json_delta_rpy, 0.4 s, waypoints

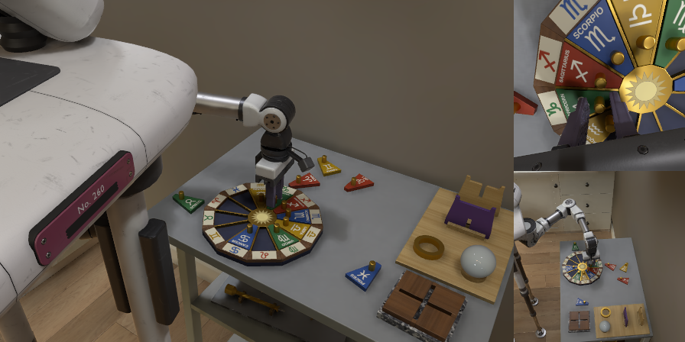R 595 -196 913, 0 0 -100, -99 14 0, 27. Base. Camera -270 -455 1609, 78 27 -57, 34 -94 1

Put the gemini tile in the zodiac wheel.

{"arm": {"position": {"x": 8.3, "y": -3.1, "z": 26.0}, "rotation": {"roll": 0.0, "pitch": 0.1, "yaw": 1.5}}}
